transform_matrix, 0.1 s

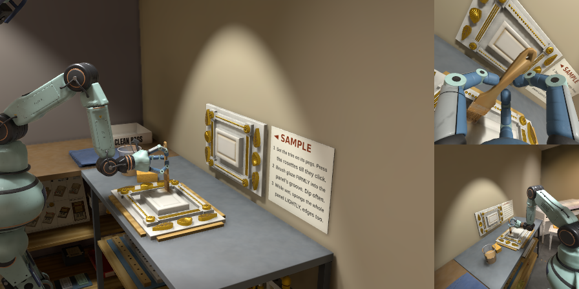R 562 -240 187, 100 1 -2, 1 -98 18, 23, tips 0 -22 132, 15 11 132, -17 8 132. Base. Camera -118 -1899 755, 46 84 -27, 88 -48 1
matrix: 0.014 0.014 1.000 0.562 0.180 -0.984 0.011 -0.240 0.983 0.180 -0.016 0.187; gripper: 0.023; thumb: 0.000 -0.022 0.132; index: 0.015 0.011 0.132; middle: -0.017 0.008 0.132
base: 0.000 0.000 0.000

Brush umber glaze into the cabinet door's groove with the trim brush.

matrix: 0.014 0.014 1.000 0.562 0.183 -0.983 0.011 -0.249 0.983 0.183 -0.016 0.186; gripper: 0.008; thumb: 0.000 -0.017 0.130; index: 0.015 0.005 0.130; middle: -0.014 0.007 0.130
